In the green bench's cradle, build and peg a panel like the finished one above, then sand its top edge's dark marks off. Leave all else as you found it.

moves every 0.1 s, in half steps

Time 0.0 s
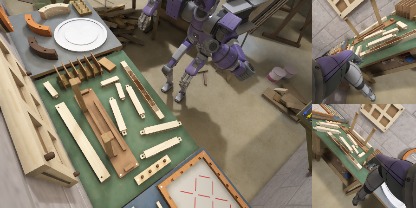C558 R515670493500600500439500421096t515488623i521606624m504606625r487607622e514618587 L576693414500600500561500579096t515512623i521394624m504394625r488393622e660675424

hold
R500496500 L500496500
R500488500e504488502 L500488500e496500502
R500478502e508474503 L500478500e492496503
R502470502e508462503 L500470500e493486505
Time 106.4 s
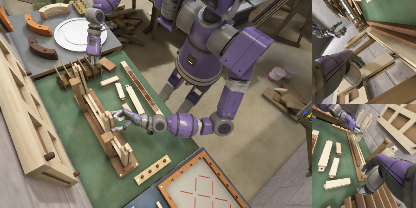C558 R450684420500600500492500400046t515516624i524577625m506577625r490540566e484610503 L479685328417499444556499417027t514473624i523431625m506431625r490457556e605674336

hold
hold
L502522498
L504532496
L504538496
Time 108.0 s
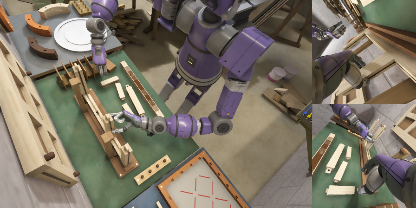C558 R459691410500600501520501402048t515516624i524578625m506578625r490540566e477611496 L479689328417500444556499417030t514475624i523430625m506430625r490457556e605675337

R546528456502462498500 Lt499501500i499498500m500498500
R544526458500460498500 L500502500t500502500i500498500m500498500
R546524458500460498500 Lt500506500i500495500m500495500r500501502
R544524462502462498500 Lt501511500i501491500m500491500r500501505
R544522464500462498500 Lt501507500i501494500m500494500r500502506
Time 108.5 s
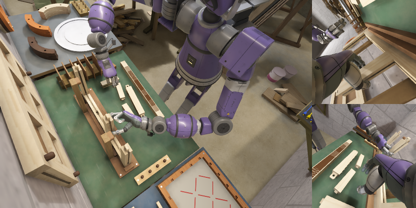C558 R471698399501600503554502416048t515516624i524578625m506578625r490540566e467614482 L479690328417500444556499417046t514483624i523422626m506422625r490458559e605675337

R543520470500462498500 Li501498500m501499500r500502506
R541518472500462498500 Li500502500r500501505
R538516477500462498500 Lt500499501r500500504
R538514479498460498500 L504500502
R536510485498462498500 L523500514
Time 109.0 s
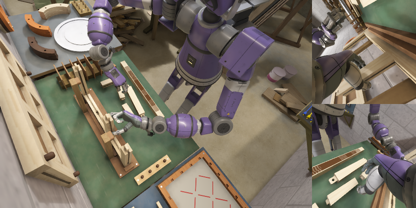C558 R482702393502600502581500441048t515516624i524578625m506578625r490540566e462618468 L480690329417500444556499417046t515484625i524423626m507423625r490460566e605675337

R535508489498462500500e490506459 L544502528
R533508491498462500500e490504459 L557500533507496495500
R531506491498462500500 L558496528515492489500
R531506493498462500500 L549494515524490484500
R529504495498462500500 L538492500526488480500
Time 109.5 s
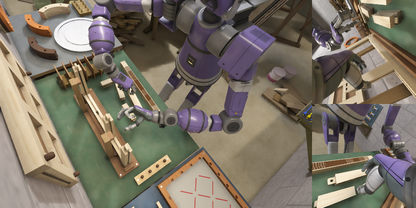C558 R491704390501600501596499474048t515516624i524578625m506578625r490540566e460620458 L493689335421515440561504421046t515484625i523423626m507423625r490460566e619676340

R527506494500460500500 L531494491528488479500
R527506494500460500500 L527494487528488481500
R527506494498462500500e498504456 L528494483528488481500
R525506494498462500500 L528494481526486478500
R523508492500462502500 L526494480526488478500
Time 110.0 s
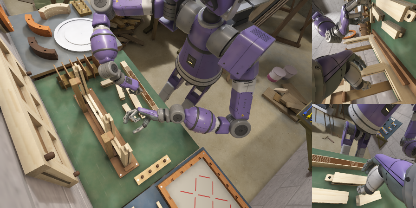C558 R498705389501600500599499510048t515516624i524578625m506578625r490540566e459622446 L502689331434545439571510430046t515484625i523423626m507423625r490460566e623670333

R525512494500462502500 L526496476528488481500
R523514494500462500500 L529496473528488481500
R521520494500462500500 L529498473528486479500
R516530496500466502500e510514453 L531498473528488479500
R512536497500472502500e510514459 L531498471528488481500
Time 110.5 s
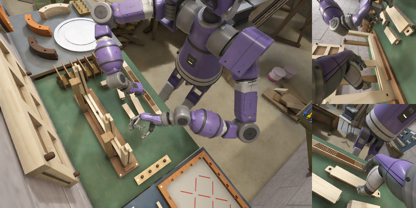C558 R503711387500600500590500543048t515516624i524578625m506578625r490540566e461626433 L510689324452571448581512442046t515484625i523423626m507423625r490460566e625662325

R506524499500484500500 L533498465528488481500
R502510500 L533500465528488481500
L531494465528486481500
L533494465528486481500
L534494463528488483500
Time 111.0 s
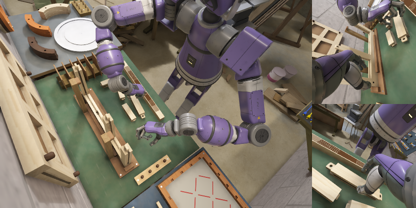C558 R504713387500600500588500547048t515516624i524578625m506578625r490540566e462628430 L520689315472589465589510456046t515484625i523423626m507423625r490460566e628652317

L534492461528488483500
L532488461528486481500
L532486461530486481500
L532486463528486481500
L531486465528486481500
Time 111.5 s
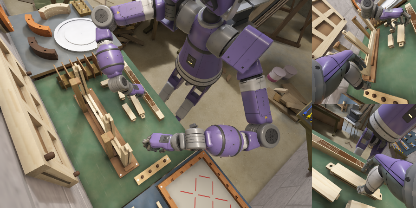C558 R504713387500600500588500547048t515516624i524578625m506578625r490540566e462628430 L530686305492599488595504469046t515484625i523423626m507423625r490460566e629644313

L527490470526488484500
L522492476521490486500
L513494485513494491500
hold
hold
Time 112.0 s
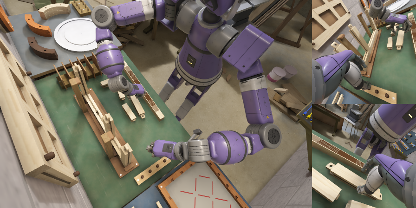C558 R504713387500600500588500547048t515516624i524578625m506578625r490540566e462628430 L534684302500600500597500475046t515484625i523423626m507423625r490460566e628642311

R500524502
R500546502
R500552500
R500546500
R500528500
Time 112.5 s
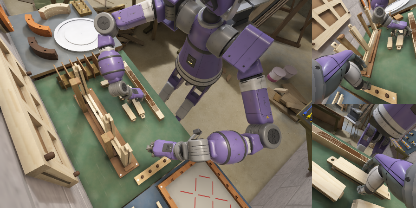C558 R504724387500600500588500547048t515516624i524578625m506578625r490540566e464634429 L534684302500600500597500475046t515484625i523423626m507423625r490460566e628642311

hold
hold
Rt500503500i500497500m500497500
Rt500505500i500495500m500495500
Ri500495500
Rt500504500i500495500m500495500
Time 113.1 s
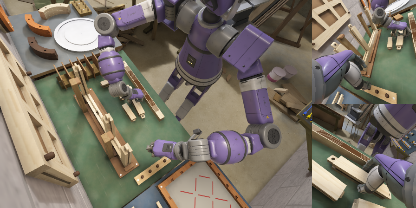C558 R504724387500600500588500547039t515520624i524573625m506574625r490540566e465634428 L534684302500600500597500475046t515484625i523423626m507423625r490460566e628642311

Rt500503500i500495500m500495500
Rt500503500i500495500m500495500
Rt500503500i500495500m500495500
Rt499500500i500497500m500498500
Rt501516496i499492498m500493497r500500499
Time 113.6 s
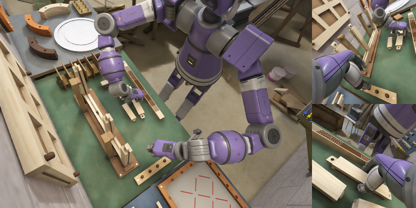C558 R504724387500600500588500547033t515521624i524568626m506569625r490540566e465634429 L534684302500600500597500475046t515484625i523423626m507423625r490460566e628642311

Rt503534489i498485495m499486494r500500497
Rt506546479i497478491m499479490
Rt505543480r500500497
Rt505543480i497476491m499478490r500500497
hold
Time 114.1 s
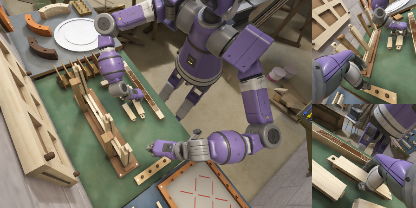C558 R504724387500600500588500547027t515526624i524568625m505568625r490540562e465634429 L534684302500600500597500475046t515484625i523423626m507423625r490460566e628642311

Rm500477490r500500497
R500496500
R500474500498500500500r500501497e491478505
R498448500494502501500
R491430493486510505500
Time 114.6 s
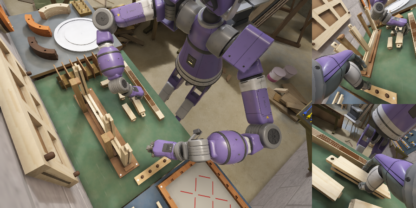C558 R503717387499600497589503545027t515525624i525567625m507568625r490541558e463630430 L534684302500600500597500475046t515484625i523423626m507423625r490460566e628642311

R483426488477516508500r500501498
R477428486473520510500
R474432481471520509500e488456563
R470434477471522509500r500501499e492458560
R468436475473522510500
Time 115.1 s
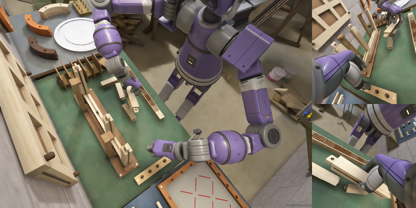C558 R496698381487595473595520525027t515525624i525567625m507568625r490542556e459618447 L534684302500600500597500475046t515484625i523423626m507423625r490460566e628642311

R466440475473522512500
R464442473473524512500
R466446473475524512500
R465446471477524512500
R465448471477526512500
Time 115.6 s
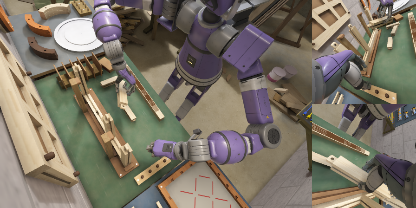C558 R486682373469584456594533497027t515525624i525567625m507568625r490543555e459612459 L534684302500600500597500475046t515484625i523423626m507423625r490460566e628642311

R465452469477526510500t506543479
R465456469477526510500e502484518
R465460471475526512500
R465466471475526512500
R464472473475526510500
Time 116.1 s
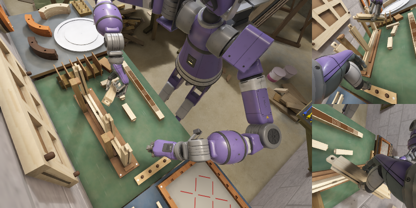C558 R475671364449569449586538466027t515526624i525567625m507568625r490543555e460610464 L534684302500600500597500475046t515484625i523423626m507423625r490460566e628642311

R466480477473524510500
R470486479471520509500
R472492481469518511500
R471498485469518511500
R475506490467516509500
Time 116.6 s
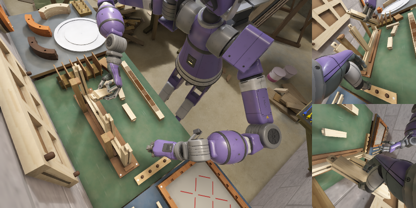C558 R466668359434549443574532441027t515526624i525568625m507568625r490543555e462616468 L534684302500600500597500475046t515484625i523423626m507423625r490460566e628642311

R477512492465512511500
R478518496465510511500
R478522498465510511500
R480524498465510511500
R482528498465510511500
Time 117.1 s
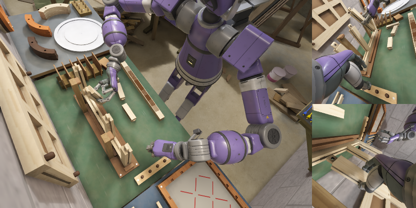C558 R460672358425524439565516426027t516526624i525568625m507568625r490543555e467631474 L534684302500600500597500475046t515484625i523423626m507423625r490460566e628642311

R484530500467508511500
R486532503467508513500e545580510
R490532503469510511500e546574504
R494530501473508510500
R498518500483504506500
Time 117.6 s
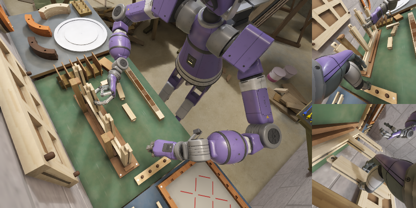C558 R457680358419501441559500419027t516526624i525567625m507568625r490543555e478650476 L534684302500600500597500475046t515484625i523423626m507423625r490460566e628642311

hold
hold
hold
Rt506542480m498476489
hold
hold
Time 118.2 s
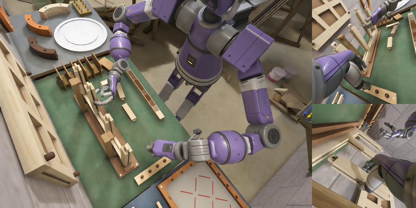C558 R457680358419500441559500419027t517525624i524568625m505567625r490543555e479652476 L534684302500600500597500475046t515484625i523423626m507423625r490460566e628642311

R498506502496498500500
R498514504494496501500
R500516502496496502500
R502514500498498500500
R500512500m500478489
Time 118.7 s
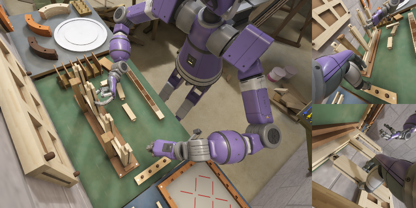C558 R457683358420497439561498420027t518525624i524568625m505567625r490543555e480653476 L534684302500600500597500475046t515484625i523423626m507423625r490460566e628642311

R500510502
R500512502
R502518500t503543479
R502522500
R500524502
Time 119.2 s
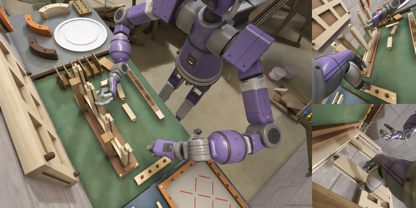C558 R457683358420496440560496420027t516525624i523568625m504567625r490543555e480654475 L534684302500600500597500475046t515484625i523423626m507423625r490460566e628642311

R500524504
hold
hold
R500514502
R502506502
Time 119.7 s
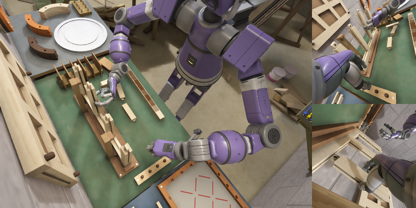C558 R457683358420496440560496420027t515525624i523568625m504567625r490543555e480654475 L534685302500600500597500475046t515484625i523423626m507423625r490460566e628642311

R500498502506498501500
R500492502506498503500
R500492500504500502500m501479490
hold
hold
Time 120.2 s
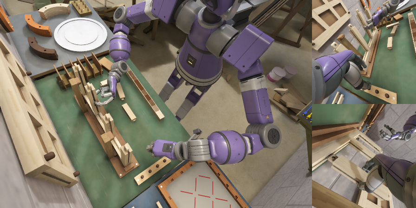C558 R457682358421497439561499421027t517525624i525567625m507568625r490543555e480653476 L534684302500600500597500475046t515484625i523423626m507423625r490460566e628642311

hold
hold
R500500500502500502500
R500502500504500502500
R500502500504500502500
R500500500504500504500
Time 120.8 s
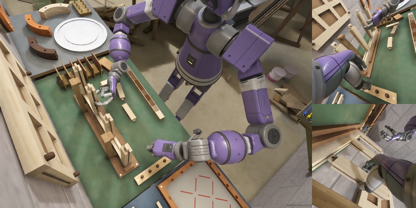C558 R457683358421497439561501421027t517525624i525567625m508568625r490543555e480653476 L534684302500600500597500475046t515484625i523423626m507423625r490460566e628642311

R500502500
R500504500
R500506500
R500506500
hold
